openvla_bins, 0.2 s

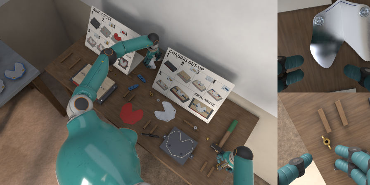R 435 365 1107, 2 47 88, -51 -76 41, 34, tips 0 -26 145, 12 25 146, -12 25 146. L 94 -201 1483, 4 48 88, 78 -56 27, 55, tips 0 37 135, 12 -36 136, -12 -36 136. Base. Camera 1266, -2 -47 -88

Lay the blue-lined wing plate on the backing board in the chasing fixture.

128 128 128 128 128 128 69 128 128 128 128 128 128 128 128 128 127 127 127 130 128 131 113 128 128 128 128 128 128 128 128 128 128 128 128
